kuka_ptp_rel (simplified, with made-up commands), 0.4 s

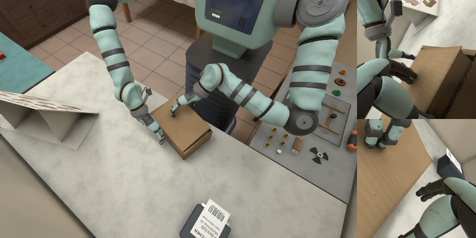R joints 93 35 -120 83 -30 14 109, 494 -40 65, 5 0 -100, 19 98 1, 81, tips 13 -9 104, 18 87 105, 3 88 105. L joints 46 34 -72 126 39 -94 89, 357 4 100, 14 -1 -99, -83 55 -12, 74, tips 13 3 105, 17 -84 104, 3 -84 105. Torso joints 305. Base. Camera 660 217 684, -39 -31 -87, -59 80 -2

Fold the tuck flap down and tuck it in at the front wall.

R: PTP_REL {A1 -0.07, A2 0.00, A3 0.06, A4 -0.09, A5 -0.02, A6 0.09, A7 -0.07}
L: PTP_REL {A1 0.00, A2 0.14, A3 0.15, A4 -0.04, A5 0.39, A6 0.22, A7 -0.09}
L: GRIP(80.6)
L: SET_thumb({thumb_x 0.2, thumb_y 14.2, thumb_z -5.0})
L: SET_index({index_x 1.0, index_y -14.9, index_z -5.2})
L: SET_middle({middle_x 1.2, middle_y -21.3, middle_z -5.8})
